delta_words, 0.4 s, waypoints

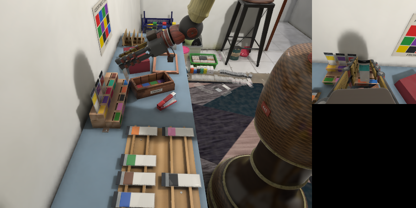R -125 373 698, -89 46 5, 0 -10 100, 40. Camera 553, 0 65 76, 100 0 0

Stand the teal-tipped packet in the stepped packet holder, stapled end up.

R left 59 up 5 away 2 tipnear 6 tipleft 11 close 1
